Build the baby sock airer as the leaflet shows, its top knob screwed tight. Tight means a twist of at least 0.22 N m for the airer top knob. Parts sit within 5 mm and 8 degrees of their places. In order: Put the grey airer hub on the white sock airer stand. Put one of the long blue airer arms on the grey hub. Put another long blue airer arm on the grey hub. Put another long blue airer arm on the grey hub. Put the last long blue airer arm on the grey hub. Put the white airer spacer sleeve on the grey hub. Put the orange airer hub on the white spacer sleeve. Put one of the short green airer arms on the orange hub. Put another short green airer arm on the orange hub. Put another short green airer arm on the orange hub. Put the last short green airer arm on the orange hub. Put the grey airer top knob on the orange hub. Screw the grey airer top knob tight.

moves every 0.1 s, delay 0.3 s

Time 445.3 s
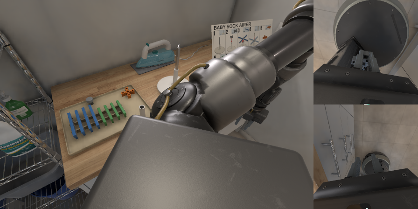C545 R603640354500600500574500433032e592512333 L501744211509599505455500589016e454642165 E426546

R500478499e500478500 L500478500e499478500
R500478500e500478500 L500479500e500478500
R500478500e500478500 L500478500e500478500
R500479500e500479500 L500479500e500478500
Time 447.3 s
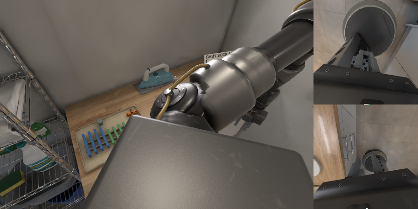C545 R603642354500600500574500433032e592513333 L501746211509599505455500589016e455642166 E426546

hold
B500500493
B500500479
B500500461
R502500499 B500500446
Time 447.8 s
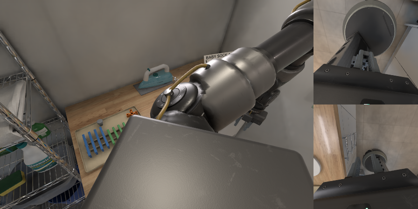C545 R603642353500600500574500433032e593513333 L501746211509599505455500589016e455642166 E426546

B500500437
R502499499 B500500434
R500499499 B500500435
B500500442
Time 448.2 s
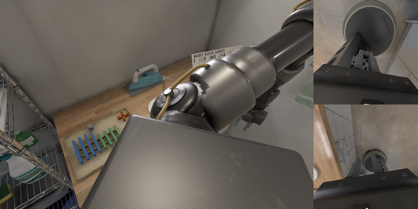C545 R603642353500600500574500433032e595513331 L501746211509599504455500589016e453642167 E426546

B500500453
B500500468
R499500501 B500500486
R498500501
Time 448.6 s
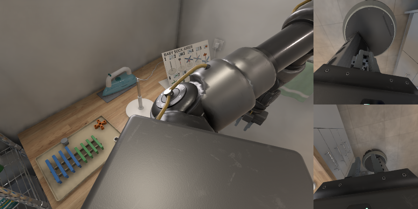C545 R603642353500600500574500433032e594513331 L501746211509599505455500589016e454642167 E426546

hold
R499499500
hold
hold
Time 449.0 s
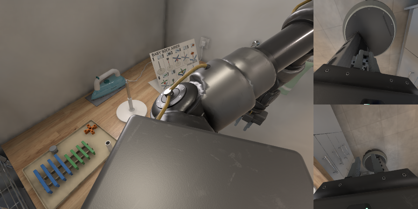C545 R603642353500600500574500433032e592513333 L501746211509599505455500589016e455642166 E426546

hold
L494497499
L485494498500499500500
L471488495500498500500
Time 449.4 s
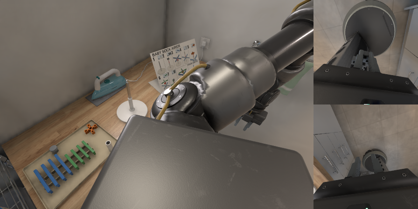C545 R603642353500600500574500433032e592513333 L501746211509599505455500589016e455642166 E426546

L459483493500497500500
L450479492500497500500
L443477491500497500500
L441476491500496500500e464480477
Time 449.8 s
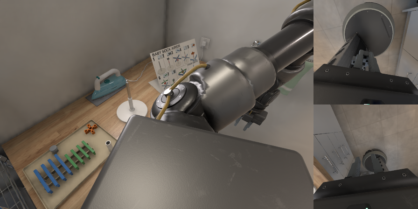C545 R603642353500600500574500433032e592513333 L493743210509600505453500588016e447639160 E426546

L441475491500496499500e465479479
L443472493500496499500e467478482
L445468495500496500500e469478484
L448462498500496500500e470477488
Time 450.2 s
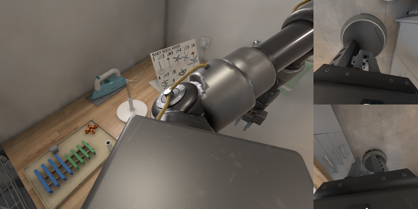C545 R603642353500600500574500433032e592513333 L471733207508600505449500586016e433632151 E426546

L451457501500496500500e470477492
L455452505499495500500e470476498
L461448508499495500500e469476505
L467444512499495500500e467474512
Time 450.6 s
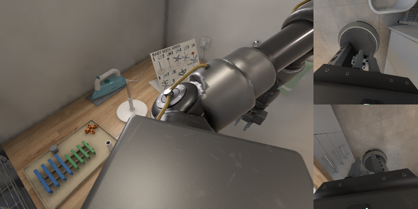C545 R603642353500600500574500433032e592513333 L449719205508599506444500583016e420622145 E426546

L471442514499495499500e458465521
L474441517499495499500e449451530
L476441517499495499500e447438535
L477440518499495500500e450428538
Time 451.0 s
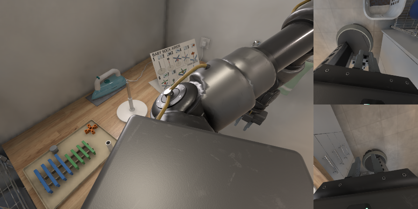C545 R603642353500600500574500433032e592513333 L434698209507599507439499579016e407611149 E426546

L478442521499495499500e459426538
L479447529499495499500e470434539
L481454538500495499500e481443542
L483465548500495500500e489455548
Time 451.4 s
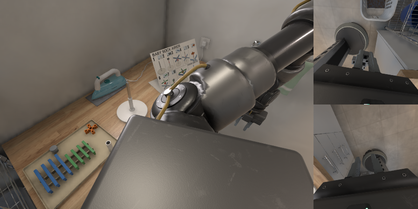C545 R603642353500600500574500433032e593513333 L424674216507600507433499574016e388584163 E426546

L485475555500495500500e496469550
L487485559500495500500e503484551
L489490561500496500500
L490494559500496500500
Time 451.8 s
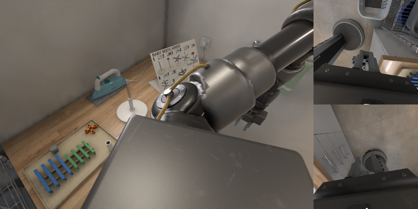C545 R603642354500600500574500433032e592513333 L416657233507600507428500569016e383565182 E426546

L491497558501496500500
L492507551501496500500
L494517542
L496526528501499501500
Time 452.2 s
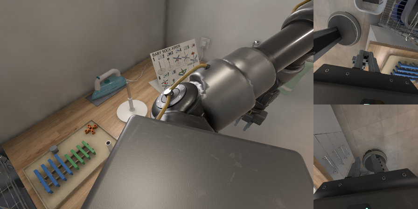C545 R603642353500600500574500433032e593513333 L412653257507600507424501565016e387563202 E426546

L497529517501499501500
L498524508
L499516503
L500508500
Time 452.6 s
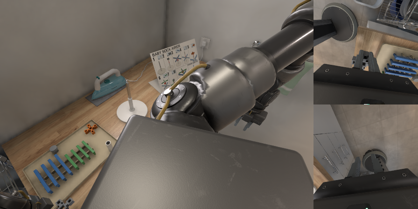C545 R603642353500600500574500433032e592513333 L410660272507599508422501562016e393569213 E426546

hold
hold
hold
L500501499
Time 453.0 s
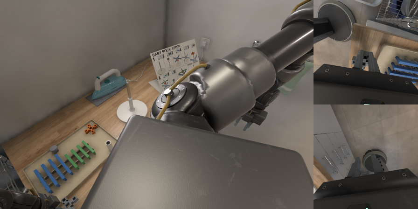C545 R603642353500600500574500433032e593513333 L410666274506599508422500562016e394572214 E426546

L501503499
L501505499
L501506499
L500506500
L500506500
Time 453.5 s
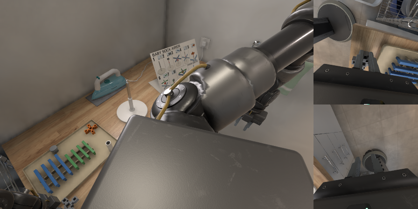C545 R603642353500600500574500433032e593513333 L410667274506599508422500562016e395573214 E426546

L500505500
L500506500
L500506500
L500505499
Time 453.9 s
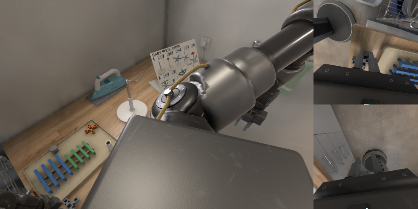C545 R603642353500600500574500433032e592513333 L410670274506599508422500562016e395575214 E426546

L500505499
L500506500
L500506500
L500505500
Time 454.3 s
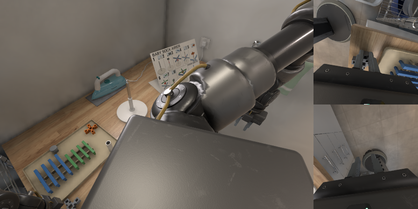C545 R603642353500600500574500433032e592513333 L410672274506599508422500562016e396576214 E426546

L500504500
L500500500
hold
hold
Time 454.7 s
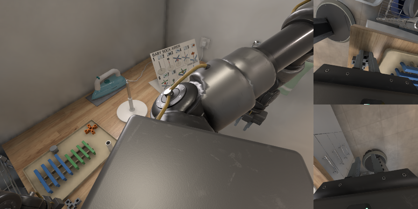C545 R603642353500600500574500433032e592513333 L410673274506599508422500562016e396577215 E426546

hold
hold
hold
L500500500499500500516
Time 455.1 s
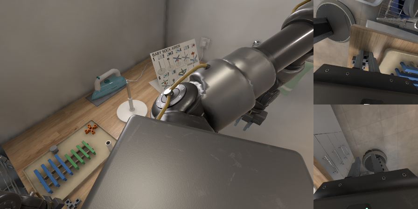C545 R603642353500600500574500433032e593513333 L410673274506599508422500562016e396577215 E426546

L500500500
hold
hold
L500497499
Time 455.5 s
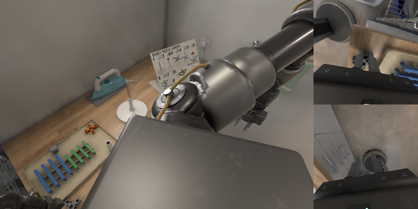C545 R603642353500600500574500433032e592513333 L410673274506600508422500562019e396577215 E426546

L500491499
L500481499
L500470500
L500464492500501500500
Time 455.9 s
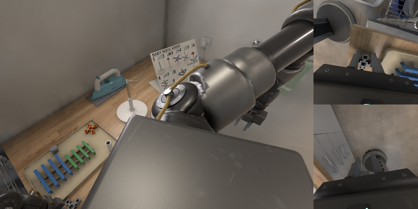C545 R603642353500600500574500433032e592513333 L410673274506600507422500562032e396576215 E426546

L500463478499502500500
L499471461499503501500
L499482448498503501500e481483459
L499491439498504501500e482477457
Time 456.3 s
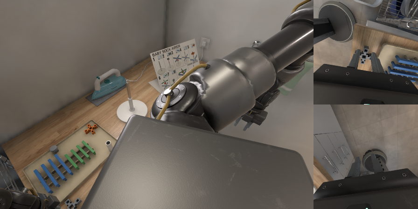C545 R603642353500600500574500433032e592513333 L410661271506600507422500563032e391568210 E426546

L499494436497504501500e485478457
L499494435497504501500
L500494436497504502500
L500494439497504502500
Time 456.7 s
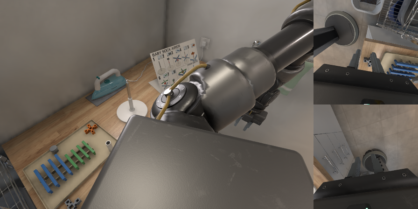C545 R603642353500600500574500433032e593513333 L410654254504600506425500566032e386562198 E426546

L499494443498504501500
L499495451498503501500
L500497461498503501500e500493469
L500498473
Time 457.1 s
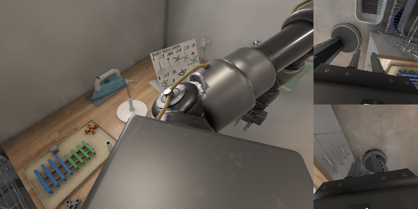C545 R603642353500600500574500433032e592513333 L409651226501600502429500570032e381557174 E426546

L500498483499501500500
L500499490
hold
hold
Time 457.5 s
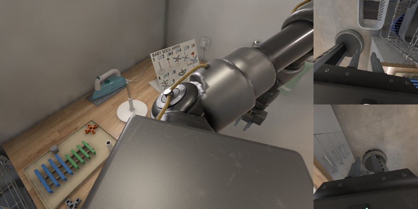C545 R603642354500600500574500433032e593513333 L409650212500600500431500573032e381555163 E426546

hold
hold
B500500501
B500500509
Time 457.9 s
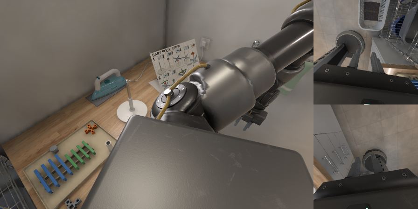C545 R603642353500600500574500433032e593513333 L408649210500600500432500573032e381555162 E426546

B500500525
R499500500 L500500499 B500500542
R498499500 L499500498 B500500555
R498499500 B500500564
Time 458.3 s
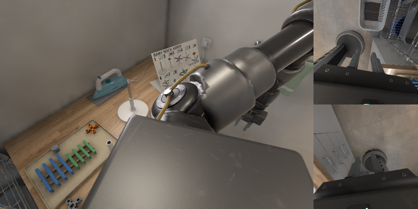C545 R603642353500600500574500433032e592513333 L408649210500600500432500573032e381555162 E426546

B500500567
B500500564
R500500500 B500500557
B500500544
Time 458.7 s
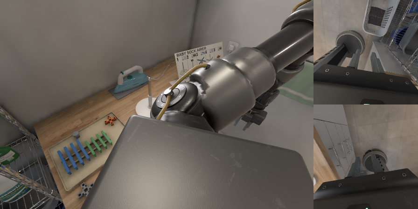C545 R603642354500600500574500433032e593513333 L409649209500600500431500573032e381555162 E426546

R501500500 B500500528
hold
R502500499 L501500501
hold
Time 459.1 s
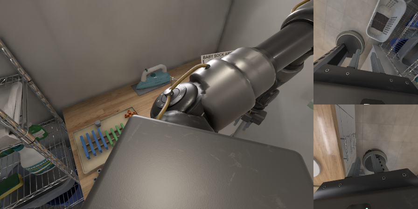C545 R602642354500600500574500433032e593513334 L409649209500600500431500573032e381555162 E426546

hold
R500500500
L499500500
hold
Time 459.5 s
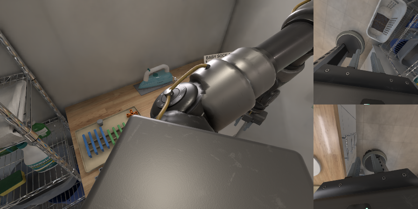C545 R603642353500600500574500433032e592513333 L409649210500600500432500573032e381555162 E426546

hold
R499500500
R493502500
R485504500
R470509501
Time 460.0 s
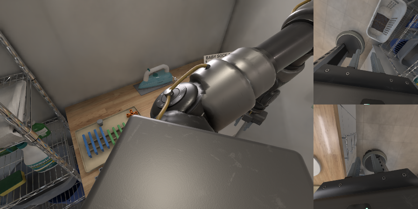C545 R603642353500600500574500433032e593513333 L408649210500600500432500573032e381555162 E426546

R456513501
R443516501500497500500
R437518501500494500500
R433518501501490500500
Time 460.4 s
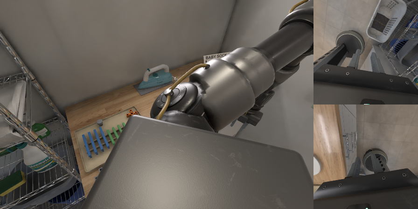C545 R594645354500600500574500433032e591515337 L408649210500600500432500573032e381555162 E426546

R432518500501487499500
R433516498501484499500e475528543
R432515498501482500500e469532544
R433514497501480500500e460534546
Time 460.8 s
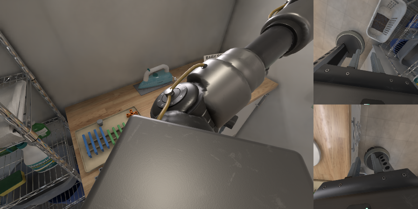C545 R568652354500600501581500441032e585523352 L408649210500600500432500573032e381555162 E426546

R433513496502479499500e450535548
R431511495502478499500e441537546
R430509494502478500500e437538540
R431507491502478500500
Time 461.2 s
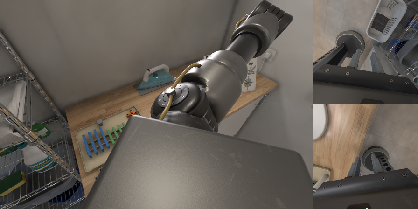C545 R541658354501600502593500464032e569537371 L408650210500600500431500573032e381555162 E426546

R431506489502478500500
R432504486502478500500
R432503483502478500500
R433501478502479500500e407531505
